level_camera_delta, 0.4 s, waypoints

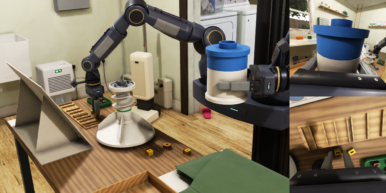R -256 582 1477, 0 100 0, -46 0 89, 30. L 188 266 852, -99 0 17, 17 0 99, 98. Base. Camera 1356, -2 34 94, 100 5 0

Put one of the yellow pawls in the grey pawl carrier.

R500514500500487500498 L500500500500500500490 B500500500
